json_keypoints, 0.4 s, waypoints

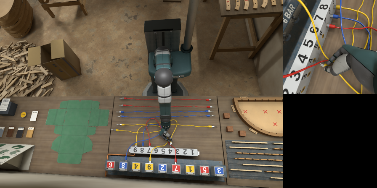R 585 47 33, 57 57 -60, 0 -72 -69, 0, tips 16 36 124, 16 57 125, 7 45 63. Base. Camera 755 30 1388, -37 -14 -92, -5 99 -14
{"arm": {"points": [516.8, -21.3, 104.5, 584.6, 54.4, 39.9, 584.7, 39.8, 26.0], "thumb": [15.9, 35.8, 123.8], "index": [15.9, 57.0, 125.3], "middle": [6.9, 45.0, 62.6]}, "base": [0.0, 0.0, 0.000]}

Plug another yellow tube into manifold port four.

{"arm": {"points": [522.2, -22.0, 106.7, 590.0, 53.7, 42.1, 590.0, 39.3, 28.3], "thumb": [16.0, 47.4, 120.0], "index": [17.9, 45.2, 121.2], "middle": [6.8, 44.8, 63.1]}, "base": [-0.1, 0.0, 0.000]}
